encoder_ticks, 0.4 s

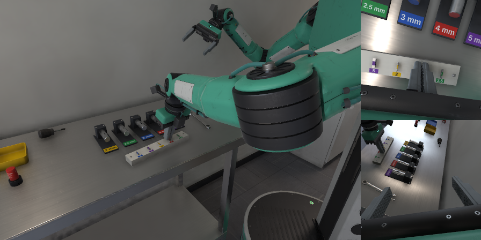R joints 30 46 -11 122 -105 71 -37, 584 -232 289, 56 65 -52, 83 -38 41, 110. L joints 75 39 -94 99 -112 61 26, 626 136 37, 25 -20 -95, -63 -78 0, 3. Torso joints 641. Camera 461 773 432, 17 -88 -45, -98 -18 -1
2395,2577,1921,3431,858,2858,1627,110,2899,2493,977,3172,769,2746,2339,3,641

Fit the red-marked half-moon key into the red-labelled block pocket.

2395,2576,1921,3431,858,2858,1627,110,2896,2491,977,3170,768,2745,2338,0,641
